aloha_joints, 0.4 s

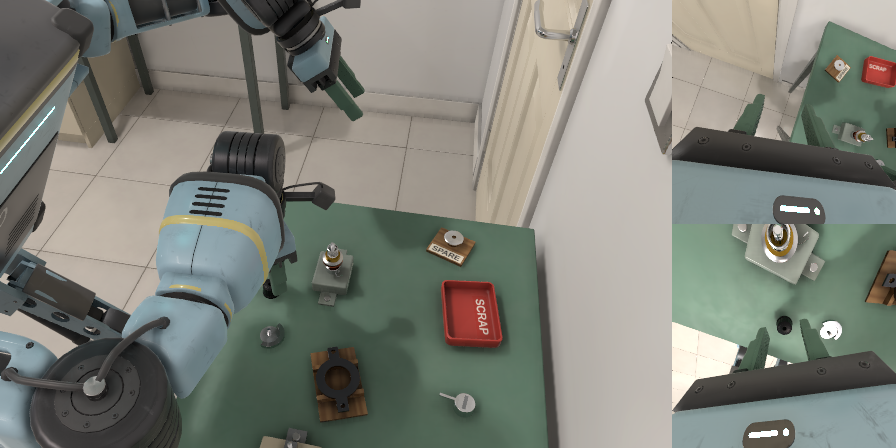R joints 116 11 -88 99 -96 91 54, 449 23 43, 2 1 -100, 56 -83 1, 44. L joints 104 58 -57 124 61 -95 -120, 539 282 167, 57 4 -82, 6 -100 -1, 53. Torso joints 343. Base. Camera 609 -444 662, -10 68 -73, 99 13 -1
[1.821, 1.010, -0.998, 2.171, 1.058, -1.655, -2.088, 0.48, 2.031, 0.190, -1.543, 1.737, -1.678, 1.587, 0.946, 0.40, 0.343, 0.000, 0.000, 0.000]

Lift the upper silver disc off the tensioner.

[1.821, 1.010, -0.998, 2.170, 1.058, -1.655, -2.088, 0.48, 2.109, 0.234, -1.467, 1.811, -1.785, 1.522, 0.974, 0.40, 0.343, 0.000, 0.000, 0.000]
